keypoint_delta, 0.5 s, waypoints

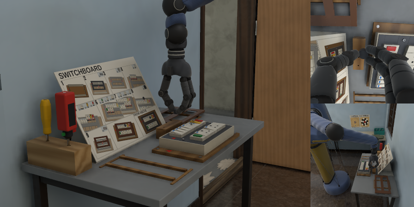R 70 369 1477, 0 100 -1, 84 0 -54, 14, tips 0 -19 176, 15 18 177, -15 18 178. Camera 467, 0 23 97, 100 2 0

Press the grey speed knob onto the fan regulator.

R540488424513499492489499507t500507497i500496499m500492497
